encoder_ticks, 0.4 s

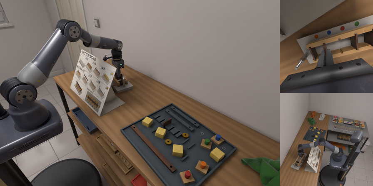R joints -9 60 51 0 69 20, 657 96 83, 0 0 -100, 19 98 0, 5. Torso joints 575. Base. Camera 70 -800 649, 55 61 -57, 74 -67 0
1945,2734,2627,2049,2832,2273,5,575,0,0,2048

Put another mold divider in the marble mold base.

1945,2744,2629,2049,2820,2273,0,575,0,0,2048
